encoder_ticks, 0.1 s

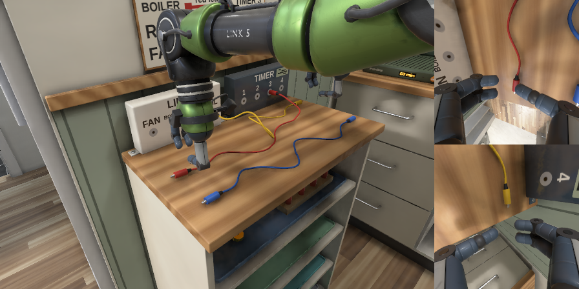R joints 4 0 83 -2 -91 -1, 517 -259 48, 53 -6 -85, 85 -1 53, 24, tips 0 -21 130, 12 20 130, -12 20 131. L joints 6 -8 93 -5 -98 -12, 440 261 47, 44 -1 -90, -89 11 -44, 24, tips 0 21 129, 12 -20 131, -12 -20 130. Torso joints 842. Base. Camera 18 466 332, 72 -48 -50, -57 -82 -4
2094,2053,2997,2020,1007,2033,24,0,-21,130,12,20,130,-12,20,131,2117,1961,3101,1988,932,1911,24,0,21,129,12,-20,131,-12,-20,130,842,0,0,2048

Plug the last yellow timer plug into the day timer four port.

2093,2054,2996,2020,1007,2033,24,0,-21,130,12,20,131,-12,20,131,2118,1962,3099,1988,932,1910,24,0,21,130,12,-20,130,-12,-21,130,841,1,0,2060
